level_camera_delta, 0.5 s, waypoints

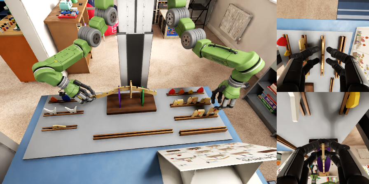R -235 613 507, 64 77 7, -11 0 99, 0, tips 18 -5 145, 18 4 145, -18 9 146, -18 -7 146. L 429 569 452, 0 100 1, 11 1 -99, 17, tips 18 16 146, 18 -17 147, -18 -17 147, -18 17 147. Base. Camera 698, 3 74 68, 100 -4 0

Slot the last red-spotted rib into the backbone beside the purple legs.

R500500500t500523485i500468477m500463474r500538473 L496520499500500500501t500499500i500502500m500501500r500498500 B500500500
